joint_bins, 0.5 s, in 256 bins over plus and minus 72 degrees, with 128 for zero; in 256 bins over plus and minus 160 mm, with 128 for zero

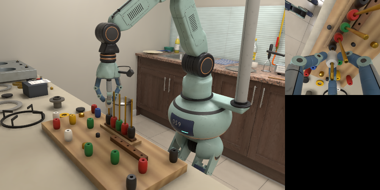R joints 9 16 105 1 52 -10, 447 -73 155, -1 -1 -100, 100 0 -1, 26, tips 0 -21 146, 18 10 146, -18 11 146. Torso joints 279. Base. Camera 908 625 450, -64 -70 -31, -74 67 4

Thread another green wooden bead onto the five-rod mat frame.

134 133 101 130 149 135 74 128 123 128 132 130 128 125 130 128 128 128 128 128
